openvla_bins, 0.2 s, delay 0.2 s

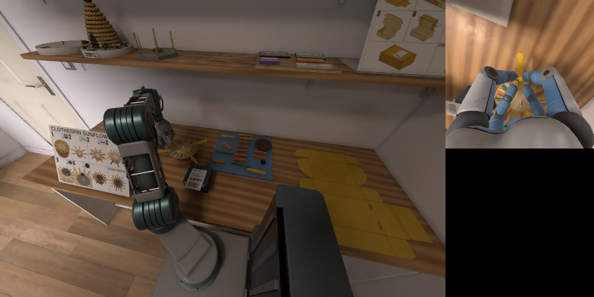R -308 -22 806, 0 72 69, 61 -55 58, 23, tips 0 -21 157, 20 0 157, 0 20 157, -20 0 157. Base. Head -78 44. Camera 675, 0 -72 -69

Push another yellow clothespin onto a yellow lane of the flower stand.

173 134 123 129 135 135 44 128 128 128 128 128 128 128 128 128 128 128 128 128 128 128 128 128
